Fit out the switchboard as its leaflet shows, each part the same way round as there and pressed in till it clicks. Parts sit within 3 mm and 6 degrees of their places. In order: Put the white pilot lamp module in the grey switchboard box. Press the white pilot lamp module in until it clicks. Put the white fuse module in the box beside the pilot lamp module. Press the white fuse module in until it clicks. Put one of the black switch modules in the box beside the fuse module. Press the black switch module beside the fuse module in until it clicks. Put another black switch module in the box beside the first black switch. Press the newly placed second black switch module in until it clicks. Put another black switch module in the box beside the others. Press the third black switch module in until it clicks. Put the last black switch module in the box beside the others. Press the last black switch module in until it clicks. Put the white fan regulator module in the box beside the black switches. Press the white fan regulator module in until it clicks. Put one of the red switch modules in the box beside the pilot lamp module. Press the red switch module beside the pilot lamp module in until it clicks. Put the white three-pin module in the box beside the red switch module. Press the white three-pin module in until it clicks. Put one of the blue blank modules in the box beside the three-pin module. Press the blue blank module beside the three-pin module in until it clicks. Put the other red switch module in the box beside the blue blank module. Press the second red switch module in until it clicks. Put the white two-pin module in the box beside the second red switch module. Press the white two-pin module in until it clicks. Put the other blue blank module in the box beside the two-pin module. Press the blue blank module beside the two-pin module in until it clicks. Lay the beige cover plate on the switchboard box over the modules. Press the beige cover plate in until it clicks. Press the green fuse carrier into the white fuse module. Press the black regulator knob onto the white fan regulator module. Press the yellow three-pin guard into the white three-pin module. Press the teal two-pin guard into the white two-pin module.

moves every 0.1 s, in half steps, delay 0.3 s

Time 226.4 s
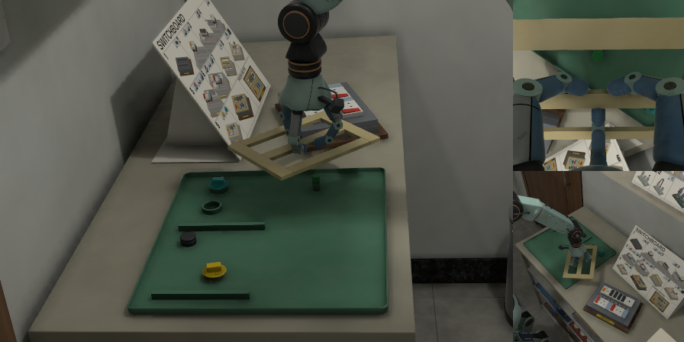C527 R507673618495600503401496484029t500479632i518509631m478513633e568552589

R527500630507444495500
R525502629507444495500
R527502630507444495500
R525504626507444495500
R523510616505450494500
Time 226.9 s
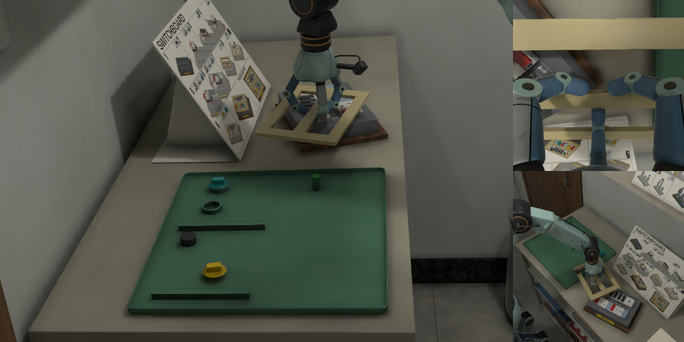C527 R514673654497600506424501435029t500479632i518509631m478513633e568557604

R518518591504462495500i497500499m505495497
R512522559504474498500
R506514527
R501504508503496500500
R500500500i497499499m506498498
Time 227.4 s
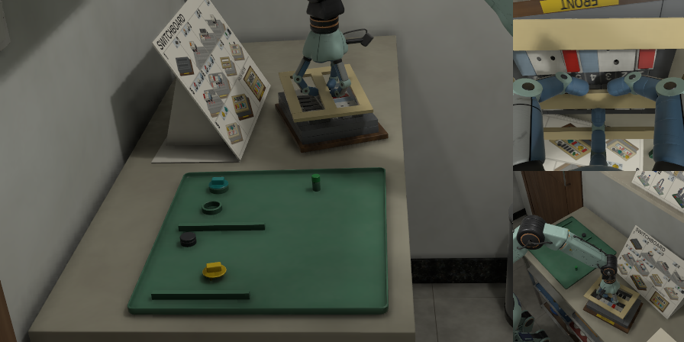C527 R521675685498600508462507408029t500479632i518509631m478513633e567568621

hold
hold
R498502499503500500500
R498504499506498500500
R498504499504498501500m505496497
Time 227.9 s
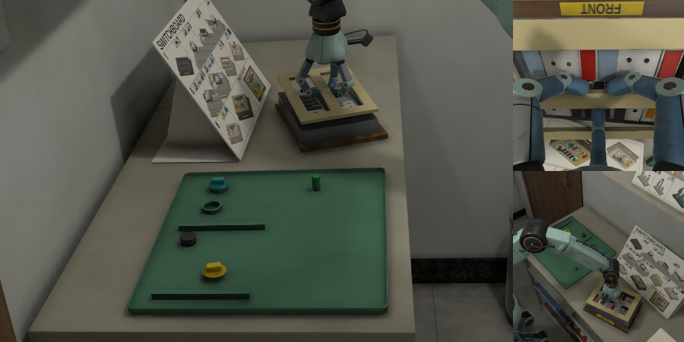C527 R522677689498600510468508406029t500479632i518509631m478513633e567569623

hold
R500502500
hold
R500500500
hold
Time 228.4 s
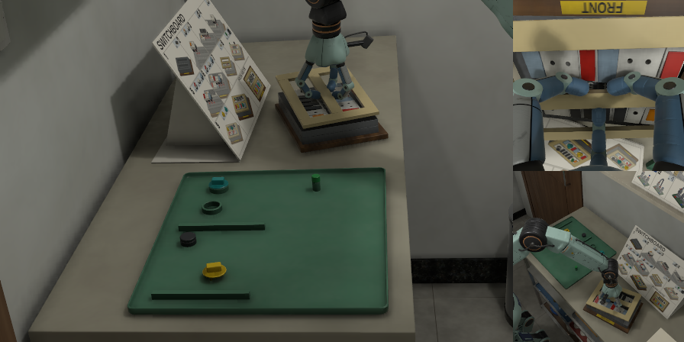C527 R522677689498599512469511406029t500479632i518509631m478513633e567569622

Ri496500498m505496497
R500500500500502500500
R500502500497504500500
R500506500497504500500
R502506501
R499506502
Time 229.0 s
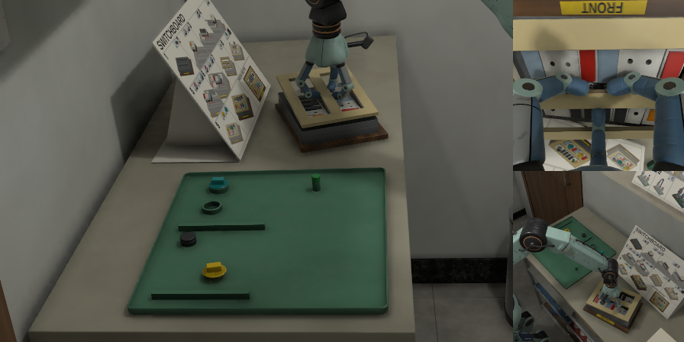C527 R522678689498599512468511406029t500479632i518509631m478513633e567569622

R499506502
R499504504
R499502507
Ri497501499m505496497
hold
